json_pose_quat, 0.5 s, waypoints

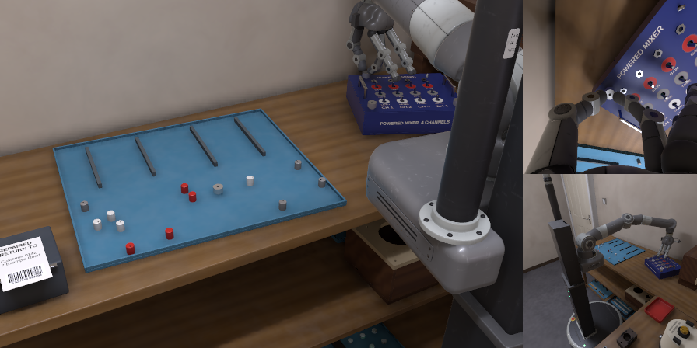R 779 -172 906, -4 -2 -100, -94 -34 4, 9, tips 0 -17 176, 30 125 157, 0 15 178, -30 124 157. Base. Camera -567 600 1549, 79 -28 -55, -33 -94 0
{"arm": {"position": [0.779, -0.172, 0.906], "rotation": [0.018, 0.818, -0.575, -0.010], "gripper": 0.009, "thumb": [0.000, -0.017, 0.176], "index": [0.030, 0.125, 0.157], "middle": [0.000, 0.015, 0.178], "ring": [-0.030, 0.124, 0.157]}, "base": [0.000, 0.000, 0.000]}

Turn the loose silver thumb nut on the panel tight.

{"arm": {"position": [0.779, -0.170, 0.912], "rotation": [0.020, 0.995, -0.098, 0.000], "gripper": 0.008, "middle": [0.000, 0.015, 0.179]}}
